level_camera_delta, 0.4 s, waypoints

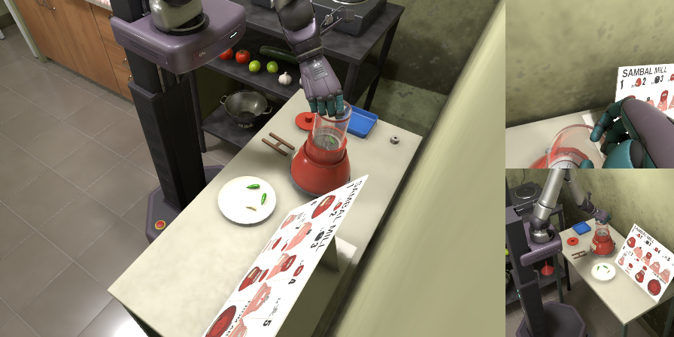R 194 548 639, 30 95 5, 21 -2 -98, 12, tips 17 28 106, 17 66 108, 7 44 74, -10 40 66, -21 39 60. Base. Camera 803, 0 77 64, 100 0 0

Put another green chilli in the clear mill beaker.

R460486432464482503501t500499500i500500500m500500500r500500500l500500500 B500500500
